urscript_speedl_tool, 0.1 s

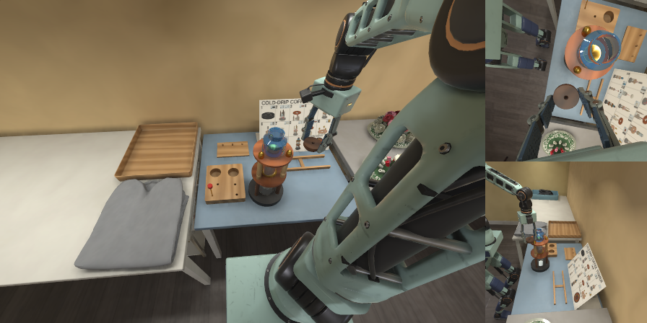R 229 381 411, 1 100 0, -53 0 85, 57. Base. Camera 764, 0 76 65, 100 0 0

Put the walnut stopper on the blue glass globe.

speedl(in_tool([0.117, 0.145, -0.147, 0.00, 0.00, 0.00]), a=5)
rq_move(158)
set_base([0.000, 0.000, 0.00])
